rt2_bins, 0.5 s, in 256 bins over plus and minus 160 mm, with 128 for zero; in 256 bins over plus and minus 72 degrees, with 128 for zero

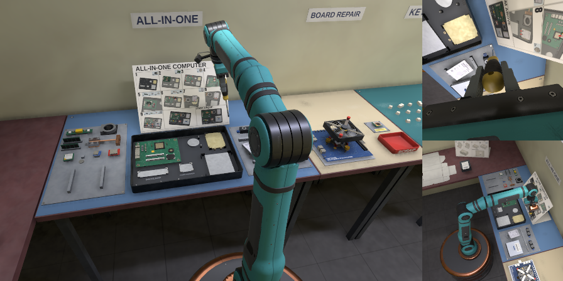R 704 73 224, 5 -16 -99, 100 5 4, 31. Camera -293 213 786, 75 -8 -65, -7 -100 3

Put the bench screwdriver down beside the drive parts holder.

0 177 25 126 121 131 145 191
